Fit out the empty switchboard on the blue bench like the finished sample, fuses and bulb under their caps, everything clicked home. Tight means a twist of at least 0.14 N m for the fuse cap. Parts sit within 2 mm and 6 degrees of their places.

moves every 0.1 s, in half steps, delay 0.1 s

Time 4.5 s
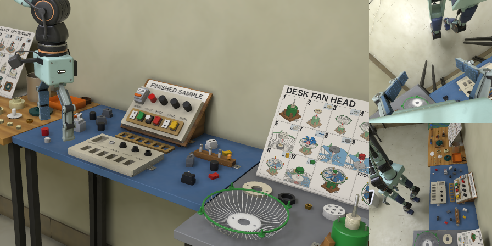C521 R427615527500600501444500583138e351505542

hold
R500494500
R500480500e500482500
R500464500e500464500
R500458500e502456501
R500464500e503458499
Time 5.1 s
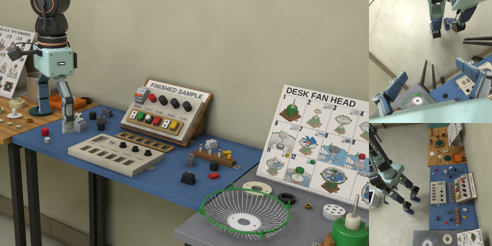C521 R427608527500600501444500583138e351499543

R500478500e503472499
R500492500e502490501
hold
hold
hold
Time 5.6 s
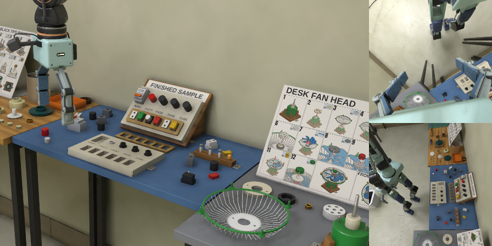C521 R427605527500600501444500583138e351495543

hold
B502499502
B508494510
B518488521
B529481532
B538476542
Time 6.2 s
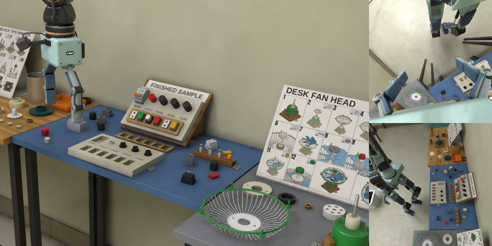C521 R436605532501600501439500579138e359495543

B545472549
B549470554
B551468557
B550469556
B548471553
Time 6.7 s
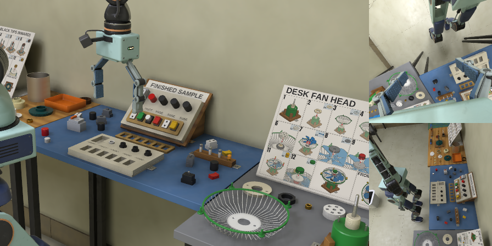C521 R466605554500600501425500566138e389495550

B543474548
B535478540
B526483530
B517489519
B507495508
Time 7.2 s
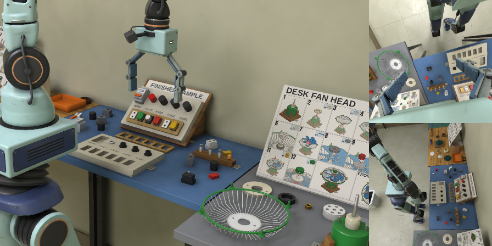C521 R484606572500600500416500555138e408495557

hold
hold
hold
hold
hold
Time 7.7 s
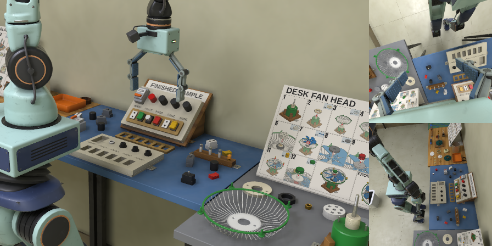C521 R484605572500600501416500555138e408495557

hold
R506518507500500500460
R514538514498500499460
R523560523498498499460
R530574528500498500460
R533582529502498501460
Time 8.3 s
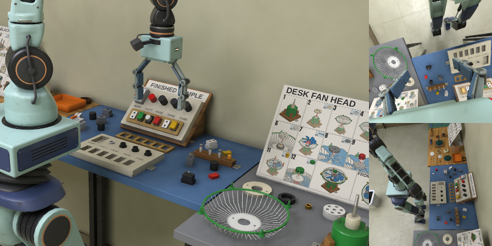C521 R488615576500600500416500554113e419497562

R537584531501498498460
R539582531501498498460
R541582532501498498469
R548578531501496498500
R550576530
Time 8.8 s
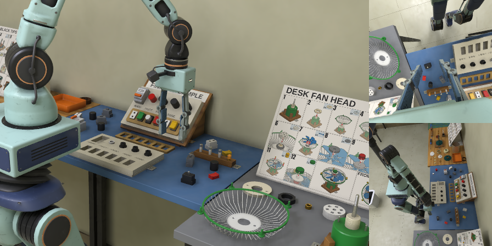C521 R498638584499600499415500552046e443505573

R548576526501498498500
R542578524
R528566516
R514548508
R504524502
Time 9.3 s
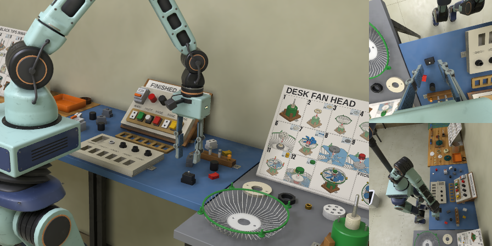C521 R509657590499600499414500551046e460517579

R502508501
hold
hold
R501510498502498501500
R503522499
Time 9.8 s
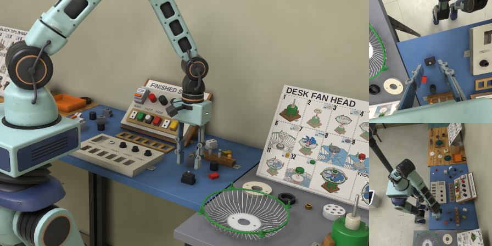C521 R509660590500600500414500551046e461518579

R503532499500498500500
R500538500
R500534500501498498500
R500526500
R500514500
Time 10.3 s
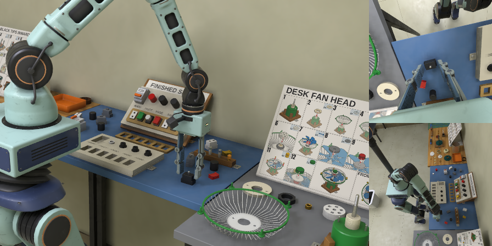C521 R510668590500600500413500549046e466523580

hold
hold
hold
R500500500500500500460
R500500500500500500460
R500500500500500500460
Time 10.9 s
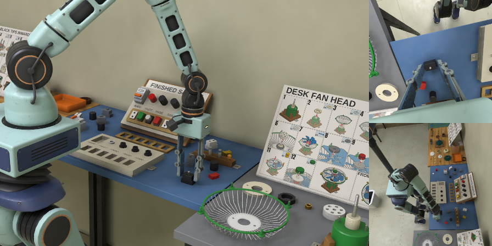C521 R510669590500600500413500549034e467524580

R500500500500500500466
hold
hold
R500488500
R497468501500498500500
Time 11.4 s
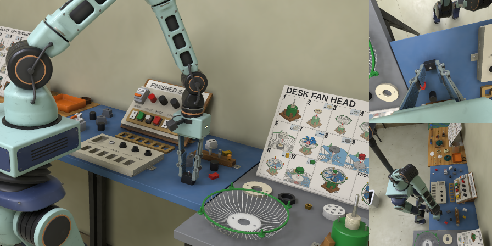C521 R510668590500600500413500549031e466523580

R484446506500486500500
R462432519499470502500
R438438530499456502500
R418456540499446502500
R411478543500440500500
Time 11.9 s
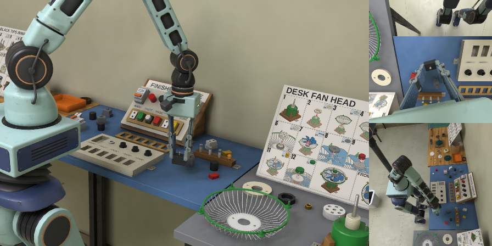C521 R497653596500600500402500521031e452511578

R407492546500438500500
R404498544499438502500
R405500545499440502500
R405500545499440502500
R405500545501438503500
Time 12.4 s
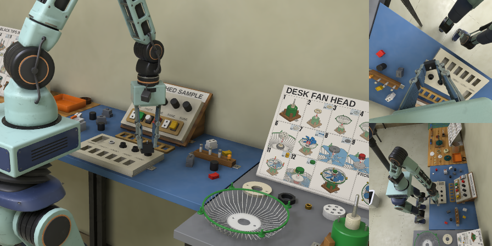C521 R472653608501600500407501463031e440506580

R407500546501438503500
R405504545502438501500
R406510543500444500500
R409520542499452502500
R427532535501466503500
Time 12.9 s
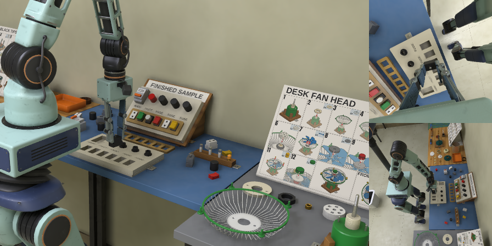C521 R447655620501600499439500421031e433505588

R457542521502484501500
R479534509501494503500
R494516504
hold
hold
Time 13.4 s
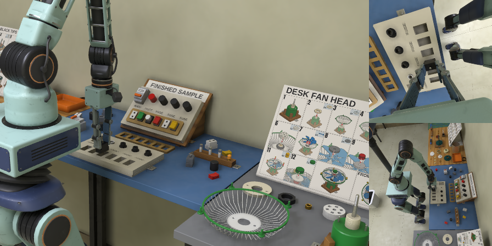C521 R441661623500600500446500416031e434509596

hold
R502506501501502498500
R502512501
R500516500
R500516500
R500516500
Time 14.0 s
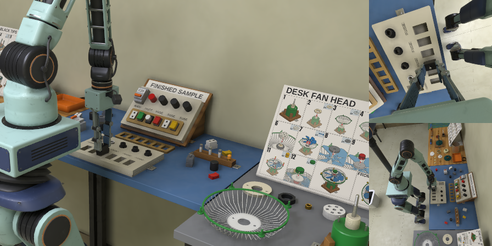C521 R441664623501600500445501416031e434511599

R500516500
R500514500
R500512500
hold
hold
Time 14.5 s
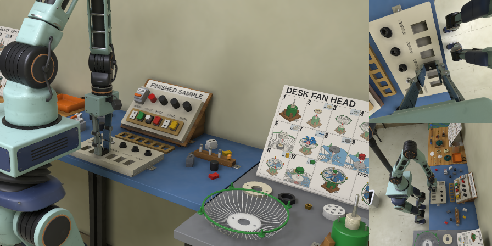C521 R441667624501600500445501416031e434513602

R500504500500500500515
hold
hold
hold
R501496498
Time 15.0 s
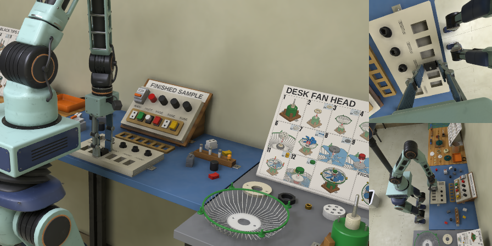C521 R441668624501600500445500416046e434513603

R501480498
R498462504
R490446524500498500500
R481440546500496500500
R470456572500492500500
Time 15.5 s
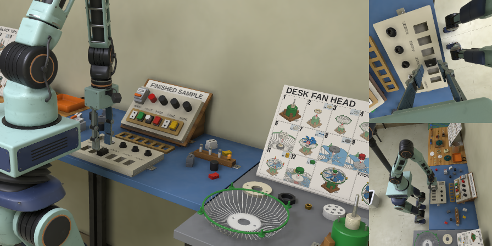C521 R439659627501600500446501416046e431507594

R462476592500486500500
R456492601499484502500
R456498601499482502500
R457500599500482500500
R456502601502482501500
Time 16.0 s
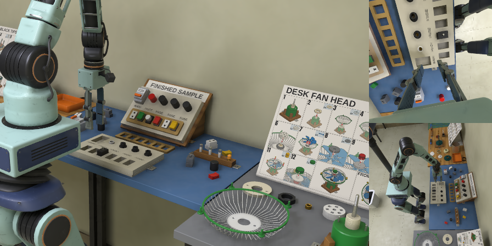C521 R429653652500600499458500409046e428512605

R456502601502482501500
R458500602502482501500
R458500602503484499500
R458500602503484499500
R456500601502482501500
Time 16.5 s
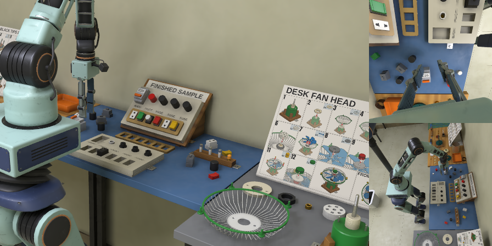C521 R417653679501600500473500404046e425523620

R456502601502482501500
R458508600502484501500
R459514593503488499500
R470524572503494499500
R482530544
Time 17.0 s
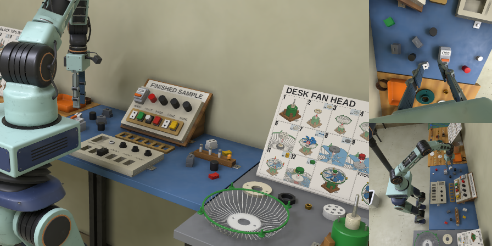C521 R405655705501600499487499401046e420541635

R493520521
hold
hold
hold
R502510501
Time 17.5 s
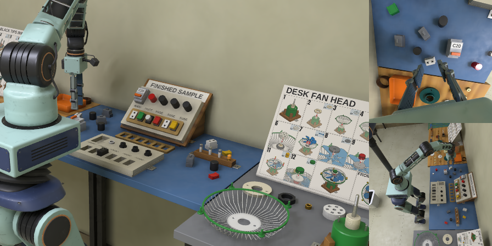C521 R404659709501600500487500401046e419543636

R502522501
R502534501
R502538501
R500534500
R500526500
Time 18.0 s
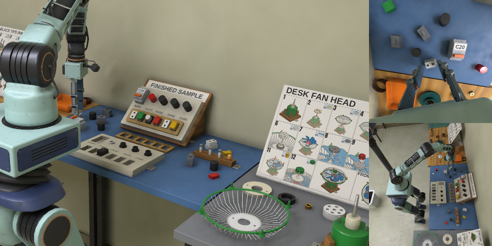C521 R404666710501600500487500401046e419548639

R500514500
hold
hold
hold
R500500500500502500460
R500500500500502500460
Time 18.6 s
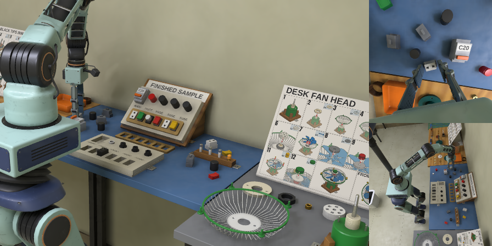C521 R404669710501600500487500401046e419549639

R500500500500500500460
R500500500500500500461
hold
hold
R501488498
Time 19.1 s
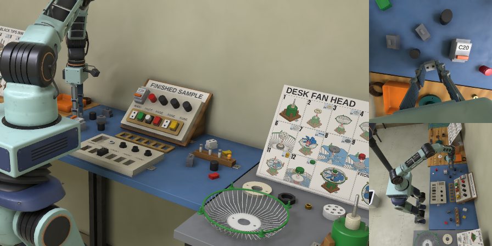C521 R404669710501600500486500401031e419549639

R501464498
R506440485500504500500
R514426462500508500500
R522434438499512502500
R527462414497516501500
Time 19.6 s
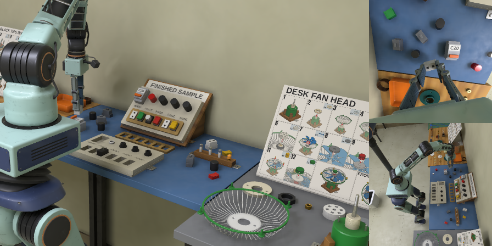C521 R406655704501600502482502402031e421535631

R533486401497518501500e506432444
R532496396498518499500e503438445
R530498396498518499500e507448447
R530500396497518501500e507452447
R529500395497518501500e504458448
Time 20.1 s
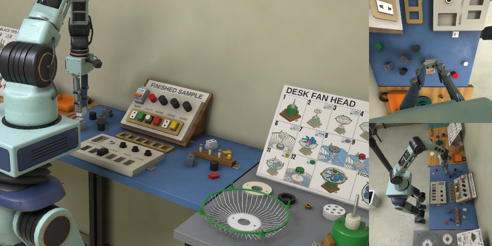C521 R414652677500600501466501406031e423518615

R529500395498518499500
R527500394498518499500
R526502396497518501500
R526510396497516501500
R524520400498514499500
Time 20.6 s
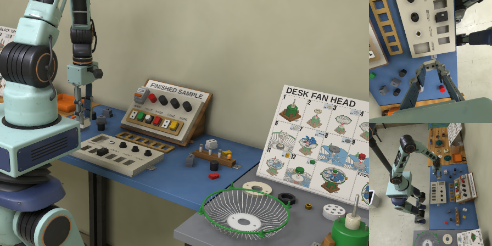C521 R422653649500600501451501413031e423508601

R519530417498510499500
R513540449
R506536476
R501518492498500499500
hold
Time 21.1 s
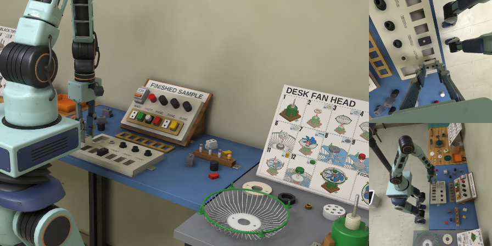C521 R426661633500600500445500416031e424510602

hold
hold
R501506503
R501512503
R500516500
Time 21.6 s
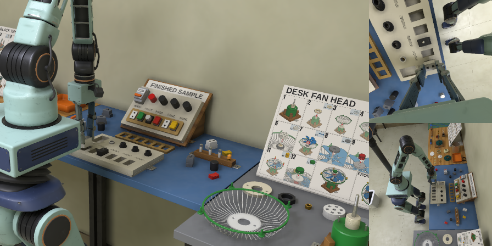C521 R426662633500600500445500416031e424511604

R500516500
R500514500
R500516500
R500514500
R500510500
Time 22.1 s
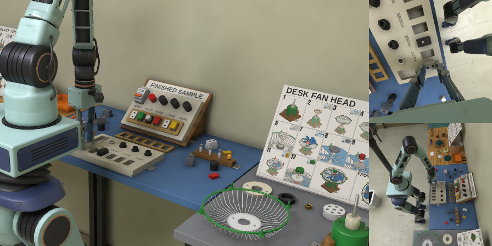C521 R426667633500600500445500416031e425513608

R500506500
hold
hold
R500504500500500500515
hold
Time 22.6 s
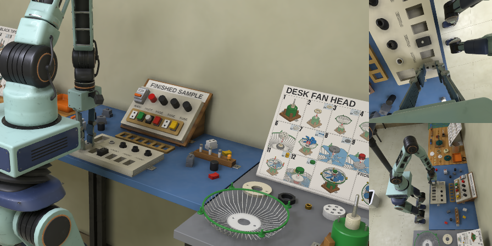C521 R426667633501600500445501416031e424514609

hold
hold
R500490500
R500474500
R502460516500506500500
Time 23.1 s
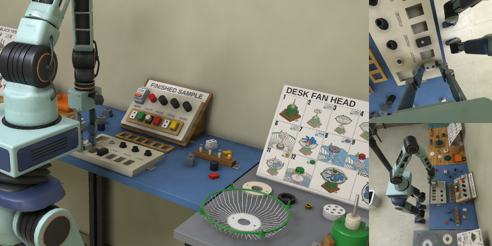C521 R426666633501600500445501416046e424512606

R503452545500514500500
R503460575500526500500
R505476593500544500500
R504490604499556502500
R504498606500560500500
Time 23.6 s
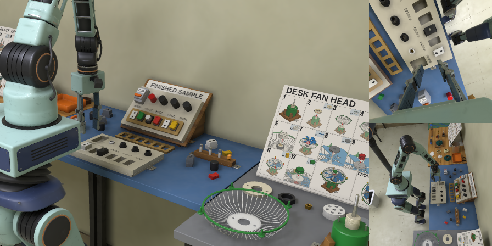C521 R427657650501600500426501433046e423512607

R506500606500562500500
R504498606502560501500
R506498606503560499500
R506500606503562499500
R504500606503562499500
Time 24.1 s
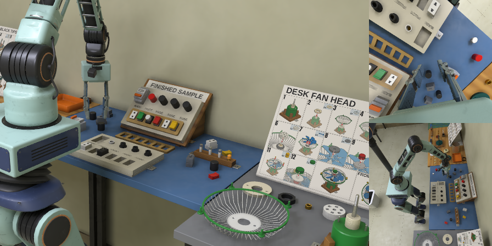C521 R428656679500600500401500485046e418524622

R504500604503560499500
R504498606503560499500
R506500606502562501500
R506502604502556501500
R506504604503546499500
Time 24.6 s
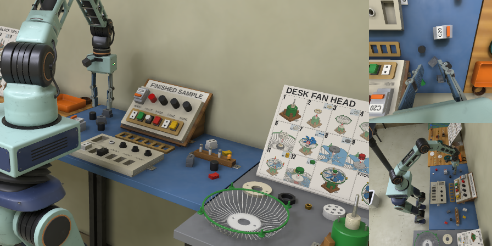C521 R429655708499600499409500541046e414543637

R503510592503532499500
R503518566503516499500
R504516538503506499500
R502508516
hold
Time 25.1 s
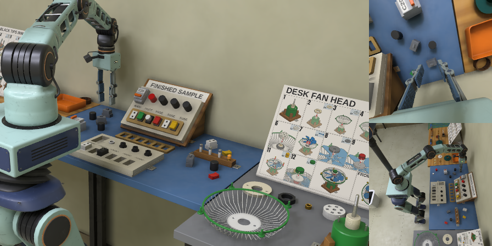C521 R429658726500600499419501559046e414561644

hold
R501498503
hold
R500500500
R500506500500496500500
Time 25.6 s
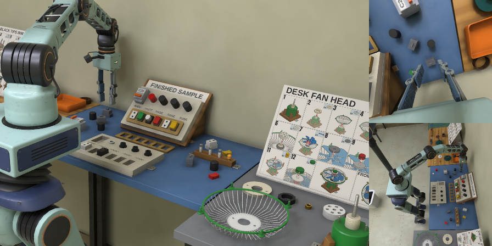C521 R429658726500600500419500558046e414561644

R501516503500492500500
R503528503500490500500
R503536503500488500500
R502536501500490500500
R500532500
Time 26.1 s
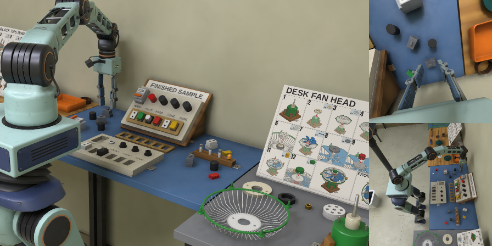C521 R430665726500600500414500552046e415566645

R500520500
hold
hold
hold
R500500500500500500460
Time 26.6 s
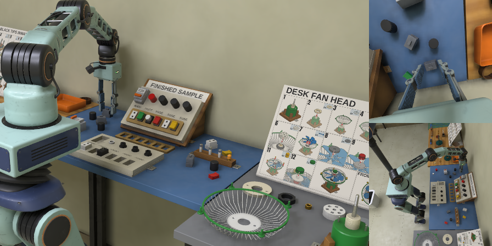C521 R430668726500600500414500551046e415568646

R500500500500500500460
R500500500500500500460
R500500500500500500468
hold
hold
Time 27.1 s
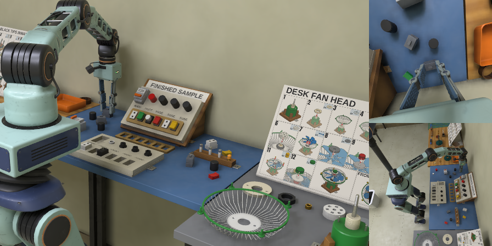C521 R430668726500600500414500551031e415568646

R500488500
R499468497500498500500
R501448483500490500500
R502434460500480500500
R502436434500470500500
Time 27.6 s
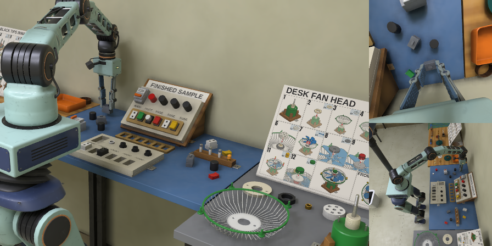C521 R430660724500600501411500546031e415555642

R502454412500460500500
R502476401497452501500
R504492398496450500500
R502498397496452500500
R503500395497452501500
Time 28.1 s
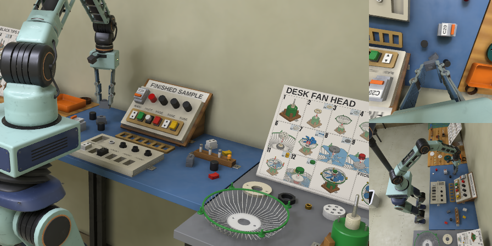C521 R431652699500600501400500507031e418529627

R504500396498452499500
R504500398498452499500
R502500397497450501500
R502500397497450501500
R504500398498452499500
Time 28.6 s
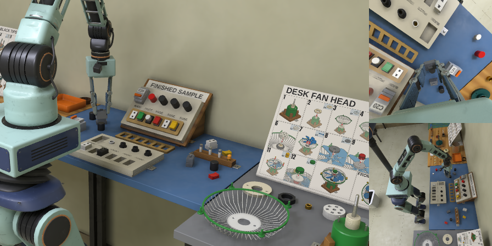C521 R432652671500600501407501462031e423516612

R502500397498452499500
R502502397497452501500
R503504399497452501500
R503510399498456499500
R502520401498466499500
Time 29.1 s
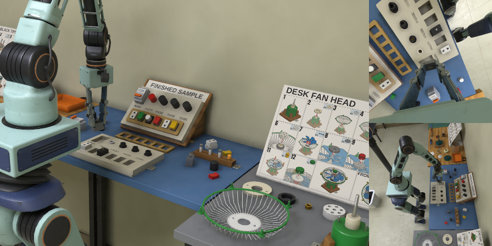C521 R433653643500600501434501425031e426508598

R503532421498476499500
R503540451
R500534478
R499516493498500499500
hold
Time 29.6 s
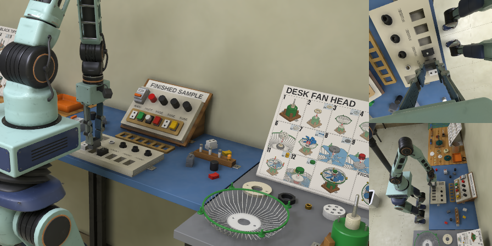C521 R433662629501600500445501417031e428509600

hold
hold
R502506501
R502512501
R502514501
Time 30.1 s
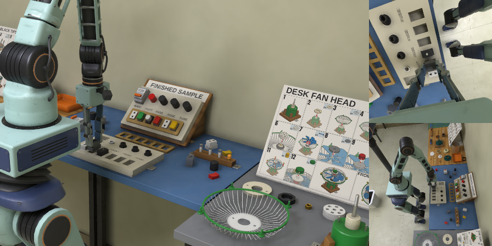C521 R433663628501600500445501416031e428510601

R500516500
R500516500
R502516501
R500514500
R500510500
